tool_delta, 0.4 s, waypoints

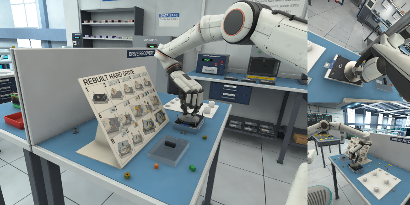R 178 299 798, 3 100 -2, 77 -3 -63, 2, tips 17 49 176, 29 84 178, 9 62 105, -14 57 94, -30 56 84. Base. Camera 369, 1 31 95, 100 -4 0

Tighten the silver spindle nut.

R500503499500503408501t503500501i501501500m500500500r500500500l500500500 B500500500
